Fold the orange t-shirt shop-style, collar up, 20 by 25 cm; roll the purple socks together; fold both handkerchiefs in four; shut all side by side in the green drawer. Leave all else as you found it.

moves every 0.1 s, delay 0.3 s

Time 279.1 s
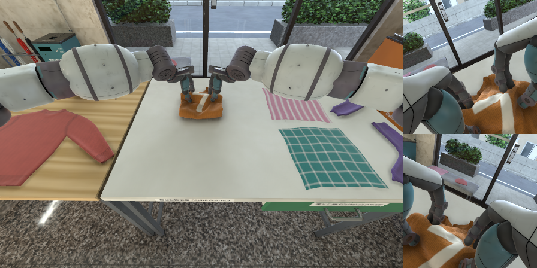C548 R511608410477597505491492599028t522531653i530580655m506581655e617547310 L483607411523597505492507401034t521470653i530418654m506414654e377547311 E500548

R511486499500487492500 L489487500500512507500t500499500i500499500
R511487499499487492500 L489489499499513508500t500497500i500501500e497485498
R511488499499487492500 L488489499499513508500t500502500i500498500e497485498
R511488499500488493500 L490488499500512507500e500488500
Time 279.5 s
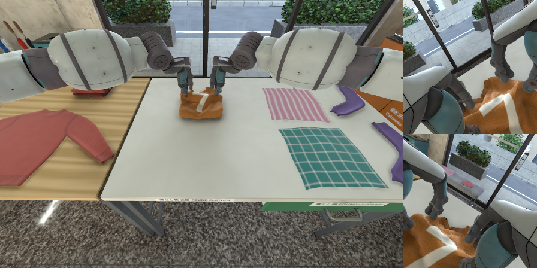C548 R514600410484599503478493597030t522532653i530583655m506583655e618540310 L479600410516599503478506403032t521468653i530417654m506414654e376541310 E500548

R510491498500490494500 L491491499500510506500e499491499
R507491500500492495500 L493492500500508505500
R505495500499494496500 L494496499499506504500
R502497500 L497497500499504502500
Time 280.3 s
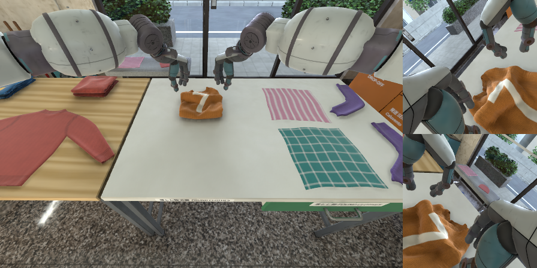C548 R522594409499600500453500588030t522532653i530583655m506583655e620533309 L472594410500600500453500412034t521470653i530415654m506415654e375534310 E500548

R495502510500492500500t500506500i500495500m500494500 L503502509501507500500t500496500i500504500m500504500
R493504516500489500500i500495500 L504504514500511500500t500492500i500507500m500508500
R493505519500487500500t499505500i500495500m500495500 L505504516500513500500t500491500i500509500m500504500
R492504521500486500500t500503499i500498499m500498499e481507512 L506504518500514500500t500497500i500504500m500504500
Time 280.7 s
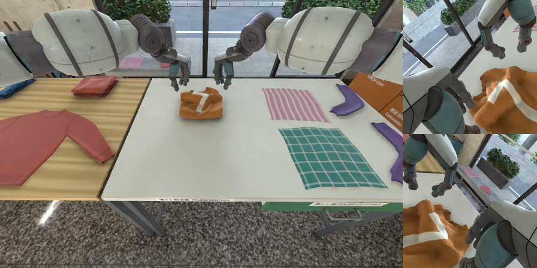C548 R521594411500600500449500586028t522534653i530582655m506582655e619533310 L473594411500600500450500413033t521469653i530415654m506416654e375535310 E500548

R492504521500485500500t501511497i500493498m500496498e478508513 L507505518500515500500t500498500i500503500m500503500
R491505522500484500500t500500499i501500500m500499500e474511515 L506504519500516499500i500501500m499500500
R491506522501484500500t500505499i500496500m500498500e473513514 L506506518500515499500t501489497i500507498m500502499
R491511520501486500500t500510497i500493498m500496499 L507511517500514500500t500499500i500501500m500502500
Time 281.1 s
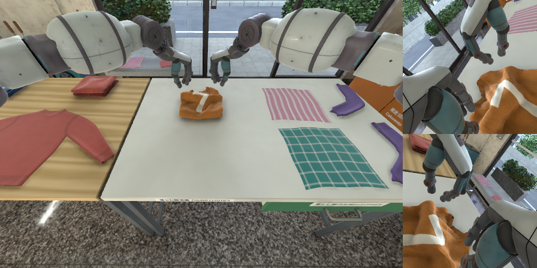C548 R518595419500600500434500575016t522540653i530576654m506576654e612536314 L475595418500600500434500425019t521462653i530423654m506422654e381538314 E500548

R492514517500488500500t501515496i499490497m500495498 L507513516501513500500t500498500i500501500m500501500
R493519512500491500500t499495502i500504501m500502501 L506519512500510500500t501491497i500506498m500504499
R494521509501493500500 L505520509500507500500t500501501i500499501m500500501e518509508
R496521505501496500500 L504521505500505501500t500496499i500502499m500502499e512510503
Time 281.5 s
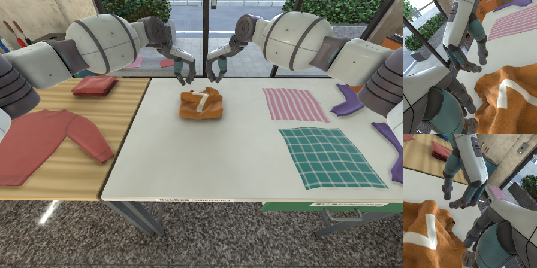C548 R514599427500600500419500558001t522549650i530569653m506572653e601542320 L478599425500600499419500441011t522457652i530427654m506424654e391543319 E500548

R498520502500498500500i500502501 L502518503t499507503i500495502m500499501e507508502
R499515501 L502516501
R499512500 L500512500501500500500
R500507500
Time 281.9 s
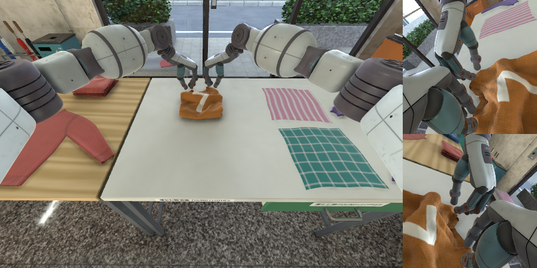C548 R512608431499600500414500551013t521542653i530575654m506575655e592548323 L480607428500600499414500450007t522454652i530428653m506426654e399548322 E500548

R500502500 L499501500
hold
hold
hold
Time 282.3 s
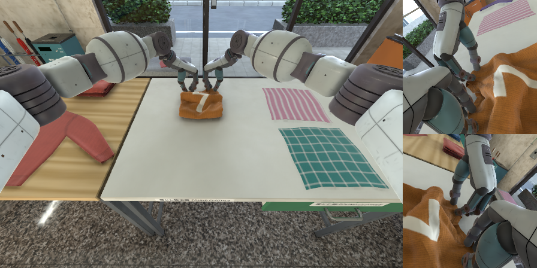C548 R511612431499600500414500550013t521541653i530575655m506575655e591551323 L480611429500600500413500450014t521459654i530425655m506425654e399551322 E500548

R500503500 L500503500
R500507500 L500506500
R500508500 L501507500
R500506501 L500506500
R500504500 L500504500
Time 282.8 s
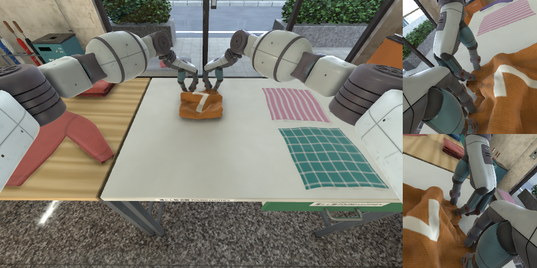C548 R511612431499600500414499550013t521541653i530575655m506575655e591551323 L480611429500600500414500450014t521459654i530425655m506425654e399551322 E500548

R500502500t501499500 Lt500500499
hold
hold
hold
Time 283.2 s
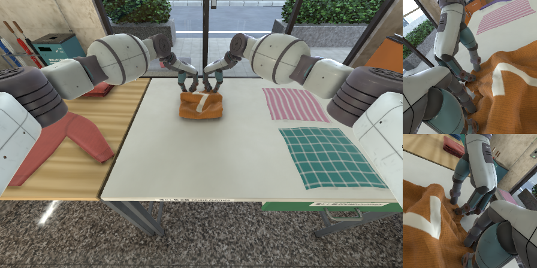C548 R511614431499600500414499550013t521542653i530575655m506575655e591553323 L480613429500600500414500450014t521459654i530425655m506425654e400552322 E500548

hold
hold
Rt500498501
R500501500 Lt500500501
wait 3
Rt501499500
Lt501500500
hold
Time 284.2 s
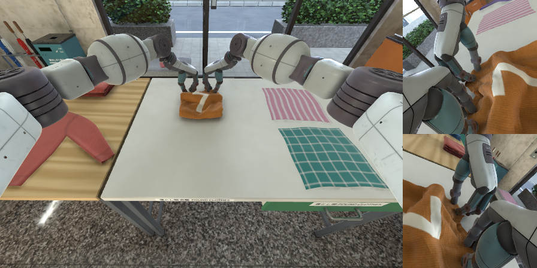C548 R512614431500600500414500550014t521541653i530575655m506575655e591553323 L480613429500600500414500450014t521459654i530425655m506425654e400552322 E500548

hold
hold
hold
hold
hold
Rt500499500 Lt500500499
hold
hold
hold
hold
Lt500499501
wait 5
Lt501500500
hold
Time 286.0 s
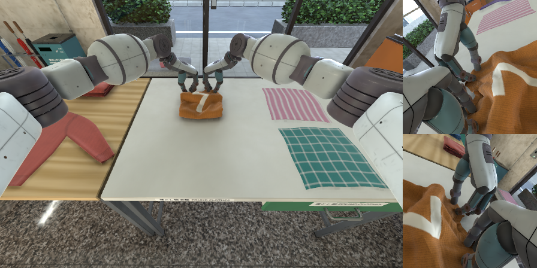C548 R512614431499600500414500550014t521541653i530575655m506575655e591553323 L480613429500600500414500450013t521459654i530425655m506425654e400552322 E500548

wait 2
R502502502 L499503503t500500499
R504502504e499497500 L498503506
R505502504 L498503508
R505502504 L498503508
R505502504 L498503507t499501500
R505502505 L497502508t499501501
R505502505 L497502509
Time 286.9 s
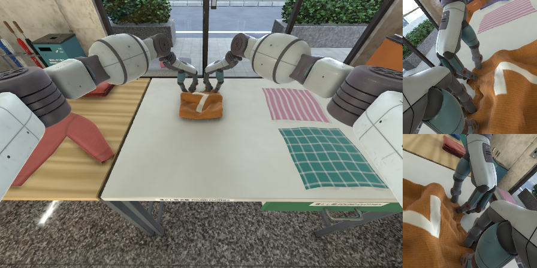C548 R513615432499600500414499550014t522541653i530575655m506575655e590552324 L479613431500600500414500450013t522459653i530425655m506425654e401552323 E500548

R504502504 L498503508t499501501
R505502504 L498503508
R504502504t499499501 L498503507
R503502504 L498503506t499501500
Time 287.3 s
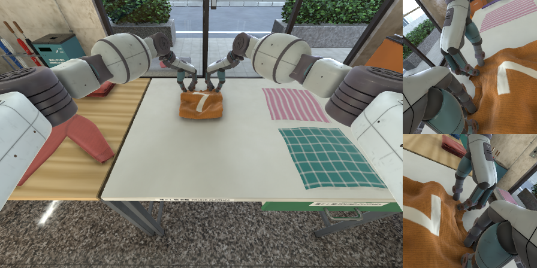C548 R515615434499600500414500550014t522541653i530575655m506575655e590552324 L478613434500600500414500450013t522459653i530425655m506425654e405553324 E500548

hold
R500502501t498498500 L499503501
hold
hold
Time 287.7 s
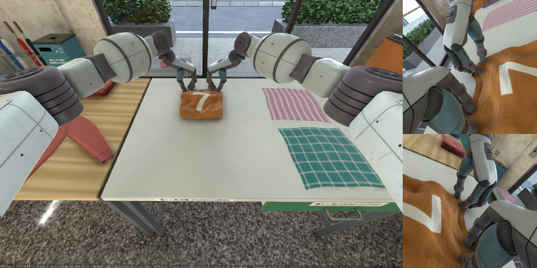C548 R517615435499600500414500550014t522541654i530575655m506575655e589553324 L478613437500600500414500450014t522459653i530425655m506425654e408553325 E500548

R500495501 L499496501
R501487501 L499488501
R502479498500501500500 L498480498500499500500e492487499
R503475494500503500500t501501500 L496476493500497500500e484484496
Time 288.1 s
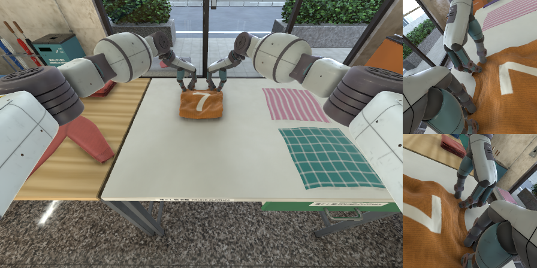C548 R517615435500600500414500550014t521541653i530575655m506575655e589552324 L477613437500600500414500450013t522459653i530425655m506425654e408553325 E500548

R506474488501506500500 L493475486500493500500
R509476483500509500500 L491478481500490500500t500499500
R511479480500511500500e535481485 L489481479500489500500
R511480480500511500500e533480484 L489481478500489499500
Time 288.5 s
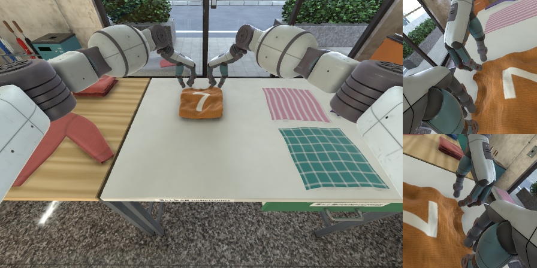C548 R517607434500600500415500552015t520540653i530575655m506575655e592548323 L476606435500600500415500448014t521460653i530425655m506425654e404548324 E500548

R512482479500511501500e530482486 L488483477499490499500
R511483477499511501500 L488484477499490500500
R511485476499511500500 L489487475499489500500
R511487475500510500500 L490487474500489500500e473484482
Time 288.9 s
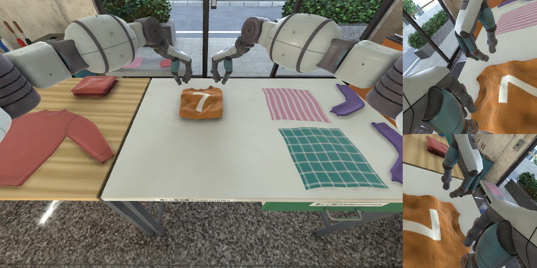C548 R522598426500600501423500564014t521541653i530575655m506575655e606541318 L472598427500600500424500435013t521459653i530425655m506425654e389542318 E500548

R510490473499510500500 L489489473500490500500e475486483
R510489474499510500500 L490489474500491500500e477487483
R509492475499509500500 L491492475499491500500e480489484
R508490479500508500500 L492491479499492500500
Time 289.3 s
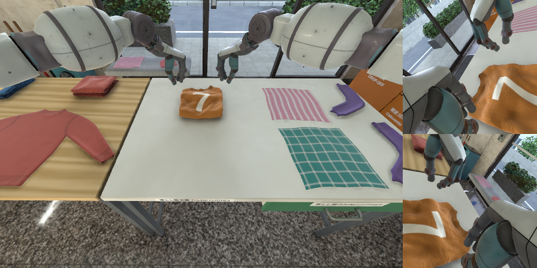C548 R526592416500600501435499576014t521541653i530575655m506575655e618534310 L467592416500600500435500424013t521459653i530425655m506425654e377536311 E500548

R507495482499506500500 L493494482499493500500
R505497487499505500500 L495496487499495500500
R503498494 L497498494
hold
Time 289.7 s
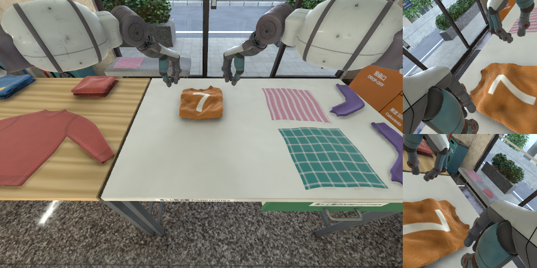C548 R530587405500600501446499584014t521541653i530575655m506575655e627530304 L463587406500600500446500416013t521459653i530425655m506425654e368531304 E500548

L500500500500500500500
hold
L500500500
hold
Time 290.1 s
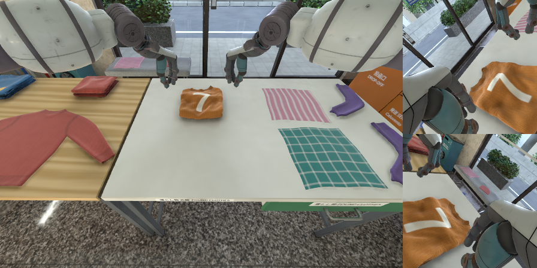C548 R532586402500600500450500587014t521541653i530575655m506575655e629529301 L462586402500600500450500413013t521459653i530425655m506425654e365530302 E500548

B500499500
B500496500
B500493500
B499491500
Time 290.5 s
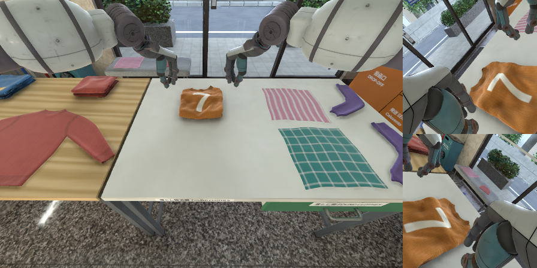C548 R532586402500600500450500587014t521541653i530575655m506575655e629529301 L462586402500600500450500413013t521459653i530425655m506425654e365530302 E500548

B499488500
B499485500
B499483500
B499481500
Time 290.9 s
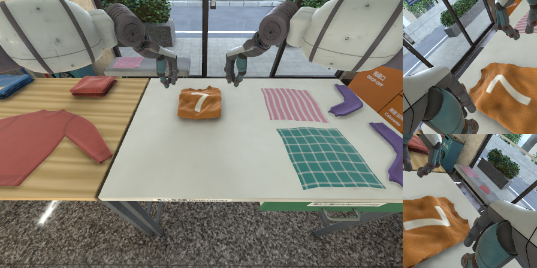C548 R532586402500600500450500587014t521541653i530575655m506575655e629529301 L462586402500600500450500413013t521459653i530425655m506425654e365530302 E500548

B499478500
B499476500
B498474500
B498472500
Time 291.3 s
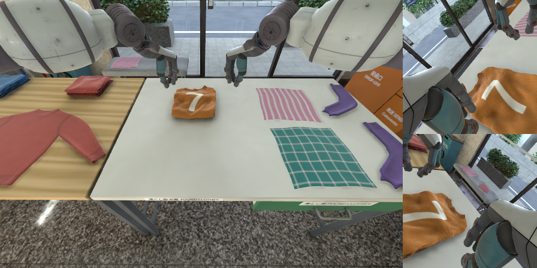C548 R532586402500600500450500587014t521541653i530575655m506575655e629529301 L462586402500600500450500413013t521459653i530425655m506425654e365530302 E500548

B498470500
B499468500
B498466500
B498465500
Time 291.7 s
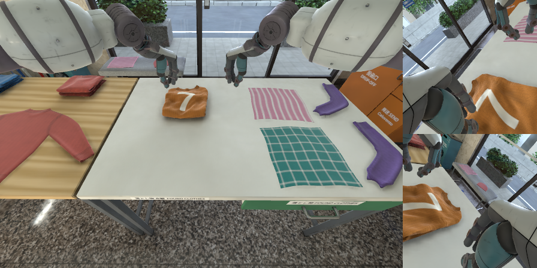C548 R532586402500600500450500587014t521541653i530575655m506575655e629529301 L462586402500600500450500413013t521459653i530425655m506425654e365530302 E500548

B498464500
B498463500
B498462500
B498461500
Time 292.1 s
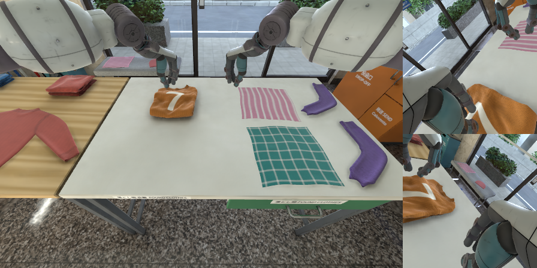C548 R532586402500600500450500587014t521541653i530575655m506575655e629529301 L462586402500600500450500413013t521459653i530425655m506425654e365530301 E500548

B498460500
B497459500
B497459500
B498460500
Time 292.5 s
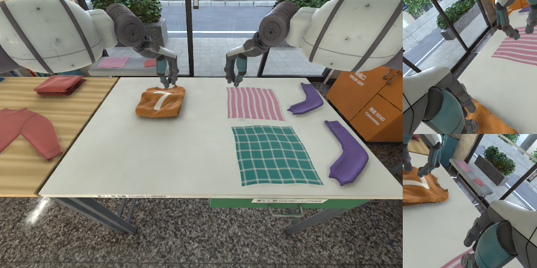C548 R532586402500600500450500587014t521541653i530575655m506575655e629529301 L462586402500600500450500413013t521459653i530425655m506425654e365530302 E500548

B498460500
B498460500
B498460500
B498461500
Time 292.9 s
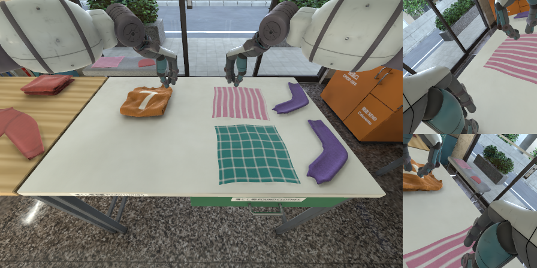C548 R532586402500600500450500587014t521541653i530575655m506575655e629529302 L462586402500600500450500413013t521459653i530425655m506425654e365531302 E500548

B497462500
B498463500
B498464500
B498465500
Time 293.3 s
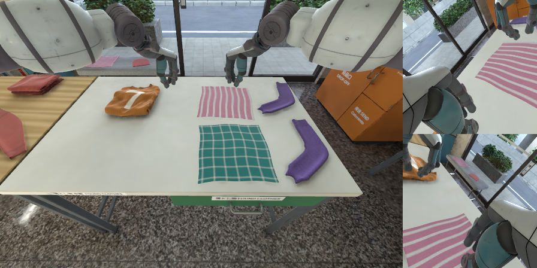C548 R532586402500600500450500587014t521541653i530575655m506575655e629529301 L462586402500600500450500413013t521459653i530425655m506425654e365530302 E500548

B498466500
B498468500
B498471500
B499473500
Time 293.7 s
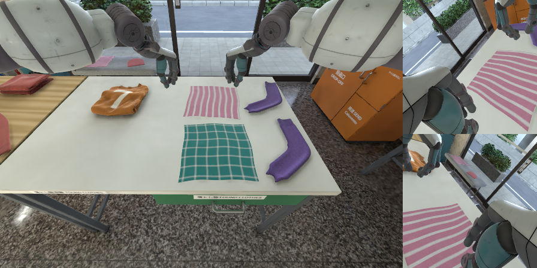C548 R532586402500600500450500587014t521541653i530575655m506575655e629529301 L462586402500600500450500413013t521459653i530425655m506425654e365530302 E500548

B499474500
B499476500
B498479500
B499481500
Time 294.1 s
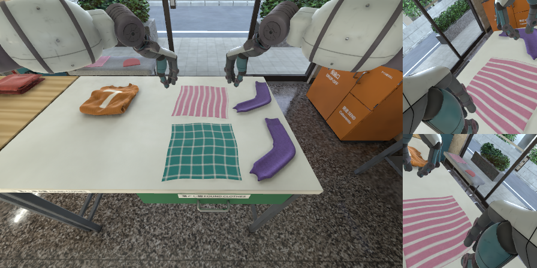C548 R532586402500600500450500587014t521541653i530575655m506575655e629529301 L462586402500600500450500413013t521459653i530425655m506425654e365531302 E500548

B499483500
B499486500
B499489500
B500491500
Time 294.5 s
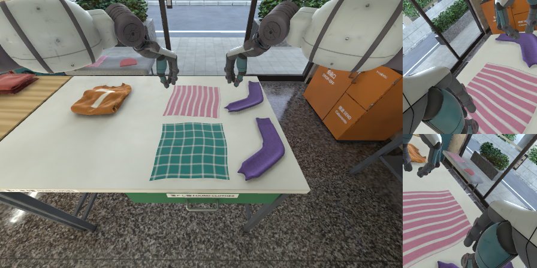C548 R532586402500600500450500587014t521541653i530575655m506575655e629529301 L462586402500600500450500413013t521459653i530425655m506425654e365530302 E500548

B500494500
B500497500
hold
hold
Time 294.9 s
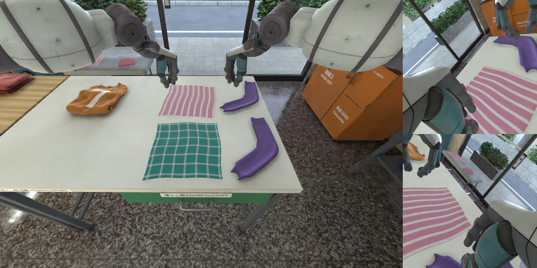C548 R532586402500600500450500587014t521541653i530575655m506575655e629529301 L462586402500600500450500413013t521459653i530425655m506425654e365530302 E500548

R505502508500502500500t500499500i500501500m500501500 L509502499500503500500t500501500i500499500m500499500
R511504517500504500500t500496500i500504500m500504500 L521504499500506500500t500505500i500495500m500495500
R516506525500506500500t500492500i500508500m500508500 L531507499500508500500t500508500i500492500m500492500
R519508529500507500500 L536507499500510500500e520503516
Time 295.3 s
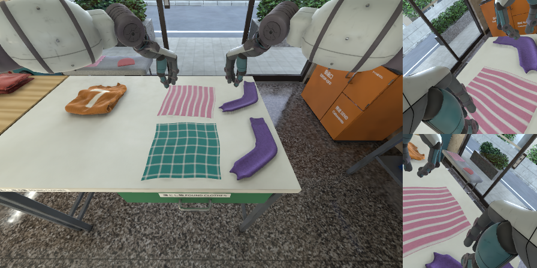C548 R532586402500600500450500587014t521541653i530575655m506575655e629529301 L462586402500600500450500413013t521459653i530425655m506425654e365530302 E500548

R521509532500507500500 L539507498500511500500e521502516
R522508534501508500500 L541507497500511500500e522504516
R522508534501508500500 L542510496500512500500e526507518
R521507535501508500500 L543508497500512499500e526507517
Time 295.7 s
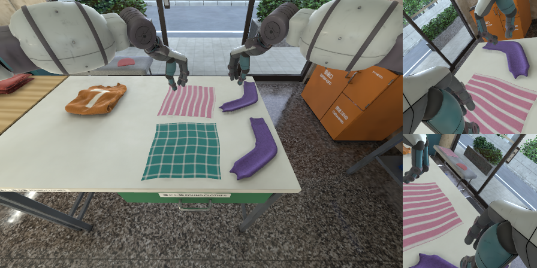C548 R538589411500600500457500590027t521534653i530582655m506582655e627531303 L474589401500600500440500420027t521465653i530418655m506418654e371532307 E500548

R522508535500508499500 L542508497500512499500e526507516
R522510534500508499500 L542509497500511500500e527508515
R522509534501509500500 L542508498500511500500e531508516
R522510533501509500500 L542510497500512500500e530510514
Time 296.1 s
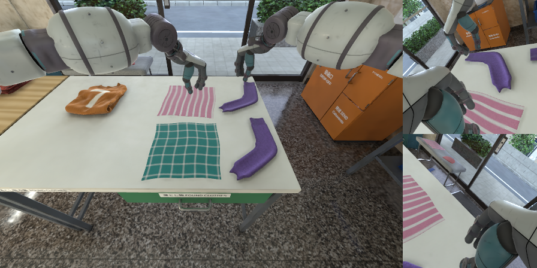C548 R547592426499600500468500595030t521533653i530583655m506583655e622533308 L492592400500600500427500431029t521467653i530417655m506417654e382534314 E500548

R521513533501509499500 L540514497500512499500e531512514
R520517531501509499500 L538516498500511499500e530513512
R514524523501508499500 L530522499500509500500e526516509
R508529513501507499500 L521526499501506500500e517516505
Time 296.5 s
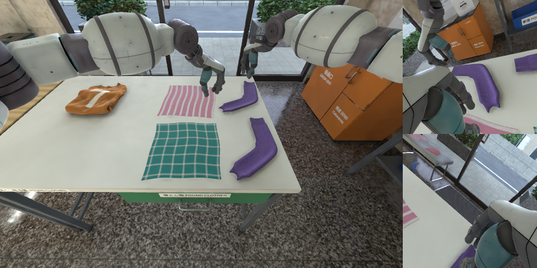C548 R556596441499600499480501598030t521533653i530583655m506583655e614535313 L510596399499600500416499445029t521467653i530417655m506417654e395538321 E500548

R504526507501505499500 L513524499501504499500
R502520504501504499500 L508518499500503499500
R501510502 L504509500
R500503500 L502504499
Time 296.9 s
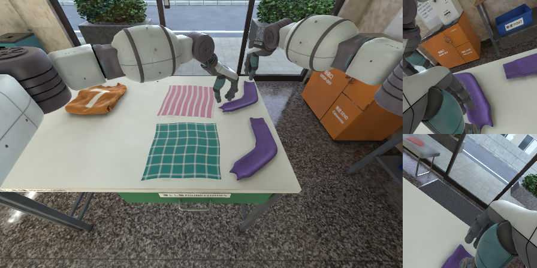C548 R563605450499600499491501600030t521533653i530583655m506583655e605540318 L523605398500600500410500457029t521467653i530417655m506417655e406544325 E500548

hold
hold
R500504497 L502504501
R500509494 L504509501
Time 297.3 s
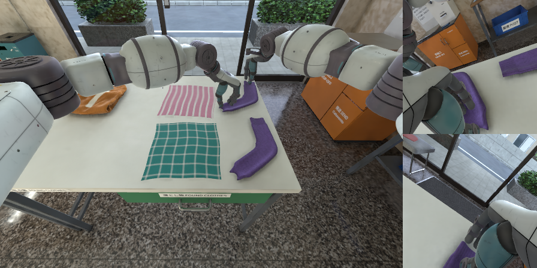C548 R564611451500600500495500600030t521533653i530583655m506583655e604542318 L525610398500600500409500459029t521467653i530417655m506417654e408548326 E500548

R500511495 L504510500
R501509498e502500498 L502508500
R500506500 L500506501
R499504500 L499504500
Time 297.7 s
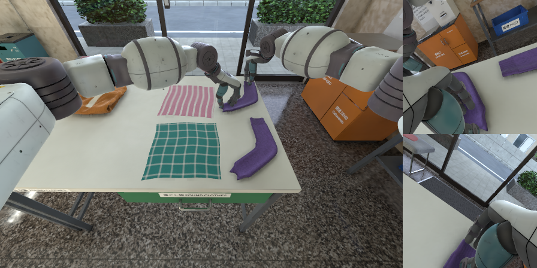C548 R564612450500600500495500600030t521533653i530583655m506583655e606543318 L526612398500600500409500459029t521467653i530417655m506417654e409549326 E500548

R499503500 L499503500
hold
hold
Lm500499500
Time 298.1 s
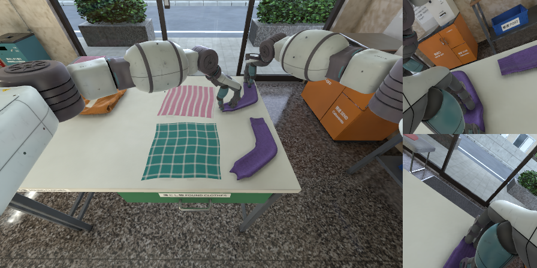C548 R564615450500600500495500600030t521533653i530583655m506583655e606544318 L527614399501600500409501459029t521467653i530417655m506417654e410550326 E500548

Rt500503500i500497500m500498500 Lt500497500i500502500m500501500
Rt500507500i500494500m500494500 L499503500500500501500t500494500i500505500m500505500
hold
R500502500t500506500i500494500m500494500 Lt500495500i500505500m500505500
Rt500505500i500494500m500494500 Lt500496500i500505500m500505500
Rt500505500i500494500m500494500 Lt500496500i500505500
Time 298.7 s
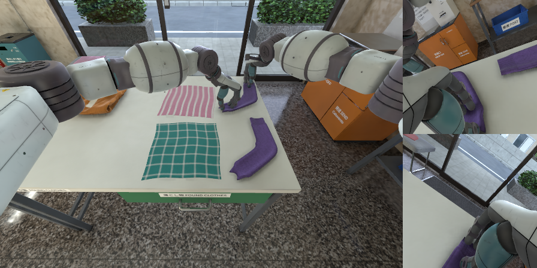C548 R564615450500600500495500600022t521537653i530580655m506580655e606544318 L527614399500600500409501459023t521463653i530420655m506420654e410550326 E500548

Rt500505500i500493500m500494500 L499504501t500496500i500505500m500505500
Rt500506500i500493500m500494500 Lt500496500i500506500m500505500
Rt500506500i500493500m500494500 Lt500496500i500506500m500505500
Rt500506499i500493499m500494499 Lt500495500i500506500m500505500
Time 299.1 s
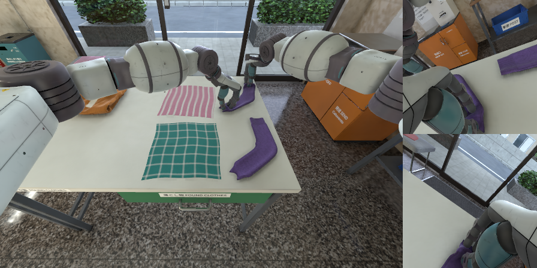C548 R564615450500600500495500600010t522542654i530573655m506572655e606544318 L527614399500600500409501459012t521458653i530425655m506425654e410550326 E500548

Rt500507500i500493499m500494500 Lt500495500i500506500m500505500
Rt500507499m500495500 Lt500495500i500507500m500505500
Rt500510497i500493498m500498499 Lt500495500i500507499m500505500
Rt502524491i499483493m501493496 Lt500494500i500504499m500505500
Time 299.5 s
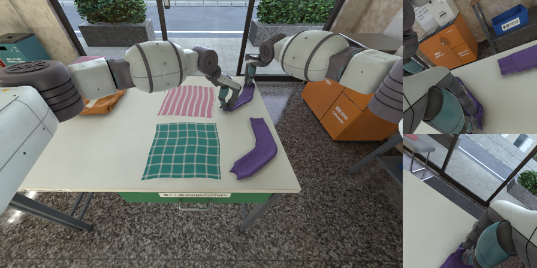C548 R563615450500600500495500600000t522546654i530566655m506565654e606544318 L527614399501600500409501459001t521453653i529431655m506431654e410550326 E500548

Rt503535485i498475489m501490494 Lt500496499i500505498m500501500
Rt504537484i498474488m501489495 L499504500t502484494i500514495m500504497
Lt503472488i499522491m501508495
Lt505464484i498527488m501511494
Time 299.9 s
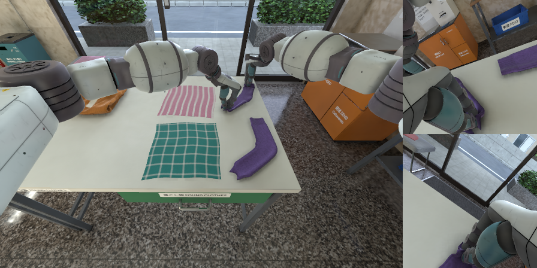C548 R563615450500600500495500600000t522548654i530565656m506561654e606544318 L527614399500600500409501459000t521451655i530434656m506437655e410550326 E500548

Rt504536484
Lt505467485
hold
hold
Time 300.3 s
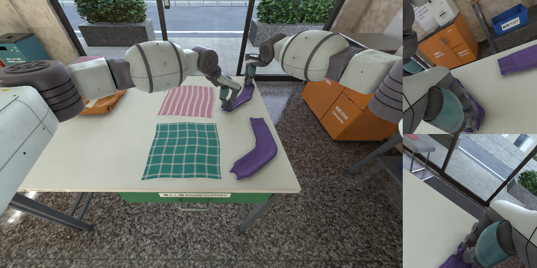C548 R563615450500600500495500600000t522549654i531564655m506560653e606544318 L527614399500600500409500459000t521448653i530439654m506436654e410550326 E500548

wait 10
R501493500 L501494500
R502485499 L501486499e501489502
R502479498 L502479499
R501477497 L502478498
R501477498 L502478498
R501481498 L502481499
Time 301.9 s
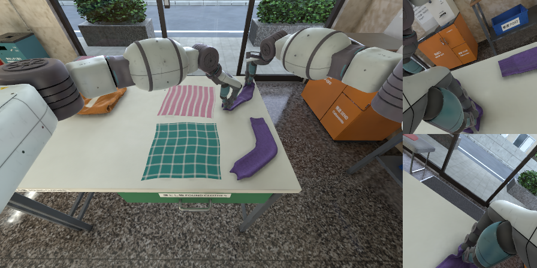C548 R564613449500600500495500600000t521549654i531564655m506560654e607542317 L527611398500600500409500459000t520448653i531438655m506436654e410548326 E500548

R500489499 L501488500
hold
hold
hold
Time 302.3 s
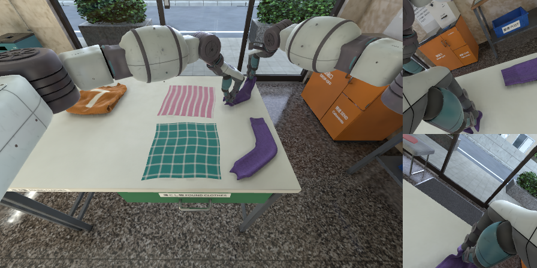C548 R564603448500600500495500600000t521549654i531564655m506560654e609539316 L528602398500600500409500459000t520448653i531438655m506436654e410544327 E500548

hold
R501493495e506493496 L502493496
R502485490500499500500e511489494 L504485491500499500500
R504478485500498500500e517488490 L506477486500498500500e495482498
R503476481500498500500e519489488 L508475481500498500500
